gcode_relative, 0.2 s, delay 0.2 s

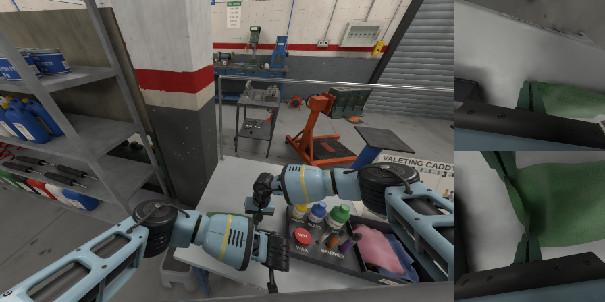R 416 -144 816, -15 8 -99, 11 99 7, 3. L 299 -139 816, 30 -2 -95, 28 96 7, 4. Base. Camera 96 -4 1455, 79 -4 -61, -5 -100 0

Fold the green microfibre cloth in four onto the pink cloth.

T1 G91 G1 X1.0 Y0.2 Z7.7 A-0.7 B-0.2 C0.0 S3.1
T2 G91 G1 X0.5 Y1.0 Z7.6 A-0.6 B0.3 C0.0 S3.7
